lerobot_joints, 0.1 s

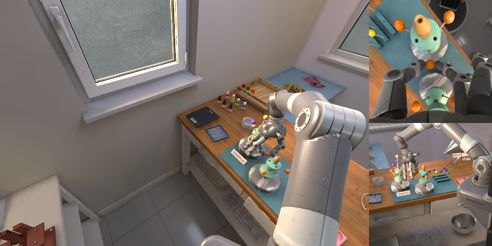R joints 2 50 7 73 -40 92 -123, 644 -16 167, -32 -13 -94, -24 97 -5, 23, tips 0 -25 176, 30 99 174, 0 21 179, -30 106 172. Torso joints 898. Base. Camera 15 189 871, 66 28 -70, 39 -92 0
{"j1.pos": 2.3, "j2.pos": 49.9, "j3.pos": 6.8, "j4.pos": 72.7, "j5.pos": -39.5, "j6.pos": 92.4, "j7.pos": -123.5, "grip.pos": 15, "thumb_x.pos": 0.0, "thumb_y.pos": -25.1, "thumb_z.pos": 175.9, "index_x.pos": 30.3, "index_y.pos": 98.7, "index_z.pos": 174.1, "middle_x.pos": 0.0, "middle_y.pos": 20.8, "middle_z.pos": 178.5, "ring_x.pos": -30.3, "ring_y.pos": 105.6, "ring_z.pos": 171.9, "t1.pos": 898.4, "forward.pos": 0.0, "left.pos": 0.0, "turn_left.pos": 0.0}

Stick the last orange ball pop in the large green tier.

{"j1.pos": 2.6, "j2.pos": 49.2, "j3.pos": 7.0, "j4.pos": 73.1, "j5.pos": -38.9, "j6.pos": 91.6, "j7.pos": -122.8, "grip.pos": 20, "thumb_x.pos": 0.0, "thumb_y.pos": -30.1, "thumb_z.pos": 175.9, "index_x.pos": 30.3, "index_y.pos": 102.5, "index_z.pos": 172.1, "middle_x.pos": 0.0, "middle_y.pos": 26.3, "middle_z.pos": 178.5, "ring_x.pos": -30.3, "ring_y.pos": 108.7, "ring_z.pos": 170.0, "t1.pos": 898.4, "forward.pos": 0.0, "left.pos": 0.0, "turn_left.pos": 0.0}
